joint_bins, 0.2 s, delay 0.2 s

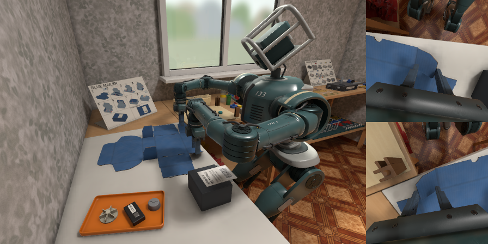R joints 86 63 -82 113 92 -90 46, 417 -261 51, 1 9 -100, -8 99 9, 42. L joints 90 27 -88 110 92 -89 88, 390 41 51, -1 -6 -100, -9 99 -6, 42. Torso joints 249. Base. Camera 536 751 495, -12 -91 -40, -99 14 -3

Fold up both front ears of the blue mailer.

130 119 131 128 135 129 138 94 133 118 128 119 133 134 129 93 125 128 128 128
